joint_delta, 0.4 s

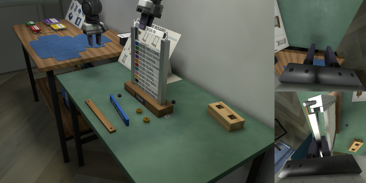R joints 78 9 -96 80 98 -87 -19, 473 30 1069, -34 -1 -94, 94 -2 -34, 11. L joints 75 59 -122 117 58 -57 -20, 356 309 940, 0 1 -100, -100 0 0, 30. Torso joints 521. Camera -94 -813 1337, 46 73 -50, 85 -53 1

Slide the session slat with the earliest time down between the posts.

R495488501472497501484489 L500499500500500500501500
